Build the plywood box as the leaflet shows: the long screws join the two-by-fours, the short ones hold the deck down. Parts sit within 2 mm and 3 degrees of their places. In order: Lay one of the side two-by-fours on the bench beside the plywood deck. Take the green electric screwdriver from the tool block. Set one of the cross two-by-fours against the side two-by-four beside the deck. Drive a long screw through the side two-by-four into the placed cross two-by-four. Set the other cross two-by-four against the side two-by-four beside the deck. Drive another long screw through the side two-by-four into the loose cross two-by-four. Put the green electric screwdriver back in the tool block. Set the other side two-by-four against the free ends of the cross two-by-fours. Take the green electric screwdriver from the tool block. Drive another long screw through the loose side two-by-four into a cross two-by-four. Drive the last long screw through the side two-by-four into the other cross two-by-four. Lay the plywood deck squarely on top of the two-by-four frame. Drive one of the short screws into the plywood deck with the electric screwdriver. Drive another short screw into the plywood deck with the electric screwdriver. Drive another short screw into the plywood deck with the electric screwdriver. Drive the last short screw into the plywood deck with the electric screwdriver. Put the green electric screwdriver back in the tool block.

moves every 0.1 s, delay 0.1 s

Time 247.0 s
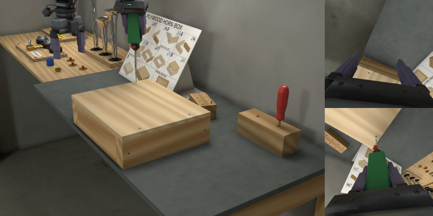C523 R472579604507594533402500521046e502495519 L413599606500600500567500574094e373495658

R500506500
R500506500
R500506500
R500505500
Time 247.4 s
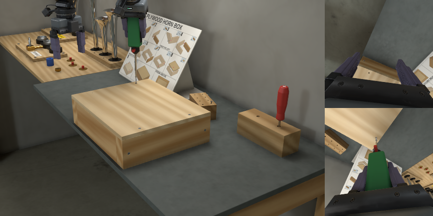C523 R472582604507594533402500521046e502497519 L413599606500600500567500574094e373495658

R500503500
R500502499
R500503499
hold
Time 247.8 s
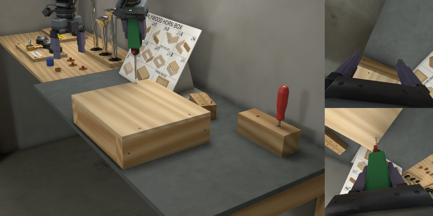C523 R472583604507594533402499521046e502498519 L413599606500600500567500574094e373495658

R500504498
hold
hold
R501505499
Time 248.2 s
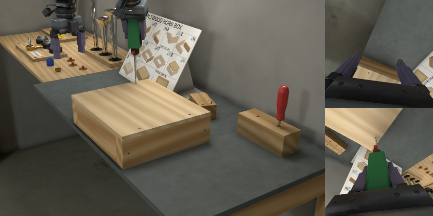C523 R472583604507594534402499521046e502498518 L414599606500600500567500574094e373495658

hold
R500505498
hold
hold
